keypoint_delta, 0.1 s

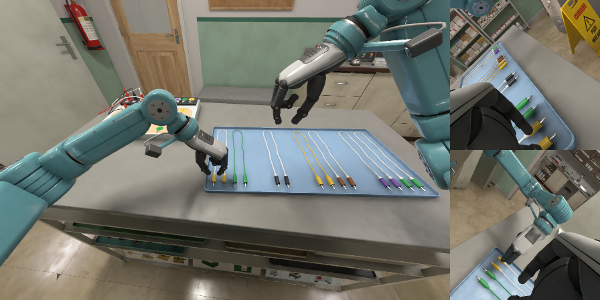R 138 176 290, 0 100 -2, -100 0 0, 10, tips 15 29 124, 15 65 126, 7 43 74. L -33 345 277, 0 100 0, -100 0 3, 7, tips 15 -31 124, 16 -63 126, 6 -43 74. Base. Head 0 43. Camera 390, 0 68 73, 100 0 0

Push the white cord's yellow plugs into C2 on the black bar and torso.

R500500500495500500504500500t499500500i500500500m500500500 L501516496495500502505500502t500500500i500500500m500500500 B500500500 E501500
